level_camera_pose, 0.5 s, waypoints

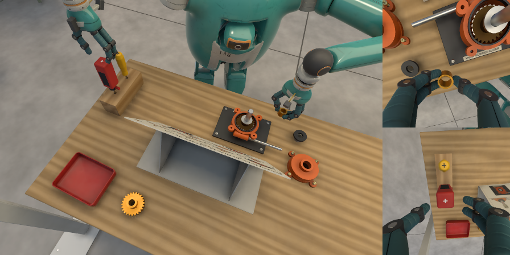R -272 469 528, 2 100 -4, 92 -4 -38, 62, tips 0 -40 145, 12 40 147, -12 39 147. L 353 635 438, 0 100 0, -74 0 68, 19, tips 0 19 145, 12 -17 146, -12 -17 146. Base. Camera 727, 3 87 50, 100 -3 0
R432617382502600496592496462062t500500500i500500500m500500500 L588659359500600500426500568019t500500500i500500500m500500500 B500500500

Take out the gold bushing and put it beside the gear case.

R432617382502600496592496462063t500499500m500501500 L598675361501600499426501567004t500491496i500507498m500507498
